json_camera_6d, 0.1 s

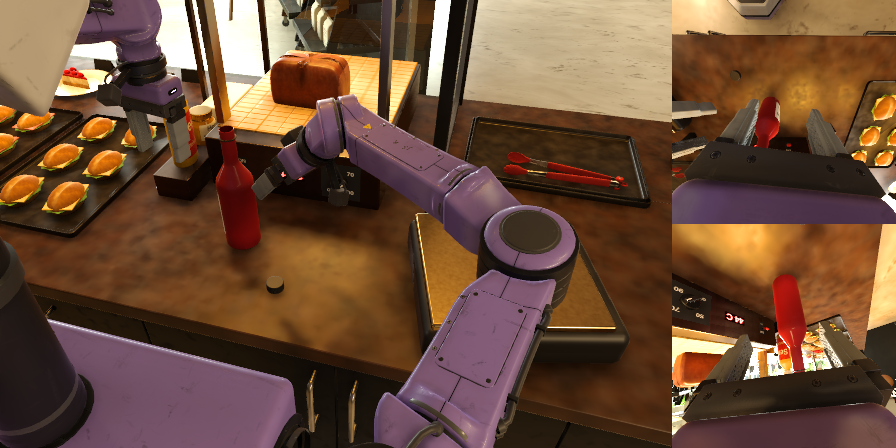R -95 -82 915, -49 29 82, -68 46 -57, 94. L -285 -127 849, 1 78 63, -89 -28 35, 69. Camera 728, -1 -78 -63
{"right": {"position": [-0.095, -0.082, 0.915], "rotation": [0.547, 0.837, 0.026, -0.681, 0.462, -0.569], "gripper": 0.094}, "left": {"position": [-0.285, -0.127, 0.849], "rotation": [-0.446, 0.567, -0.692, -0.895, -0.277, 0.349], "gripper": 0.069}}

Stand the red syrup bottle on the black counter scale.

{"right": {"position": [-0.131, -0.075, 0.958], "rotation": [0.473, 0.852, 0.224, -0.613, 0.501, -0.612], "gripper": 0.094}, "left": {"position": [-0.275, -0.118, 0.854], "rotation": [-0.473, 0.559, -0.681, -0.881, -0.288, 0.376], "gripper": 0.065}}
